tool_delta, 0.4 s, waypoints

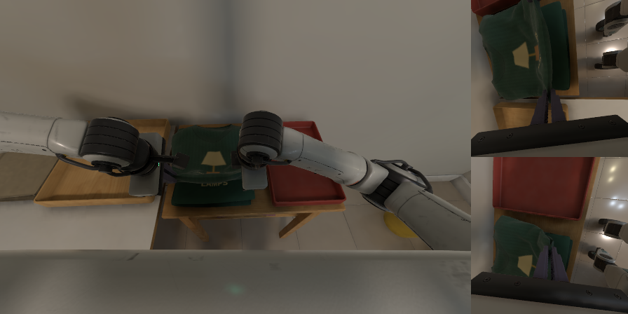R 33 447 243, -2 96 27, 5 28 -96, 7. L -186 447 229, -2 96 28, 6 28 -96, 7. Base. Head 0 56. Camera 1360, 0 83 56, 100 0 0

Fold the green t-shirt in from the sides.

R501473464496500500501 L501471464495500500501 E500499
